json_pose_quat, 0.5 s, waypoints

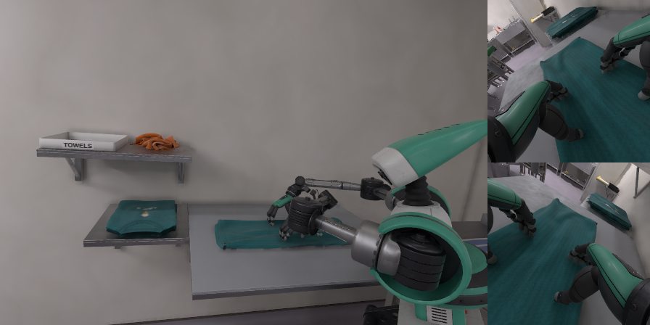R 594 -246 846, -15 15 -98, 64 77 2, 78, tips 15 0 124, 21 93 126, 4 93 126, -13 93 122, -28 95 107. L 496 -154 849, 15 -14 -98, -75 -67 -3, 77, tips 15 0 125, 21 -93 126, 4 -93 126, -13 -93 122, -28 -95 107. Base. Camera 123 886 1354, 52 -83 -19, -83 -54 9
{"right": {"position": [0.594, -0.246, 0.846], "rotation": [0.099, -0.340, -0.934, -0.046], "gripper": 0.078, "thumb": [0.015, 0.000, 0.124], "index": [0.021, 0.093, 0.126], "middle": [0.004, 0.093, 0.126], "ring": [-0.013, 0.093, 0.122], "little": [-0.028, 0.095, 0.107]}, "left": {"position": [0.496, -0.154, 0.849], "rotation": [0.030, 0.907, -0.408, 0.099], "gripper": 0.077, "thumb": [0.015, 0.000, 0.125], "index": [0.021, -0.093, 0.126], "middle": [0.004, -0.093, 0.126], "ring": [-0.013, -0.093, 0.122], "little": [-0.028, -0.095, 0.107]}, "base": [0.000, 0.000, 0.000]}

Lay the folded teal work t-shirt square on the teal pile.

{"right": {"position": [0.593, -0.246, 0.842], "middle": [0.004, 0.092, 0.126], "little": [-0.027, 0.095, 0.108]}, "left": {"position": [0.496, -0.154, 0.845], "thumb": [0.015, -0.001, 0.125]}}
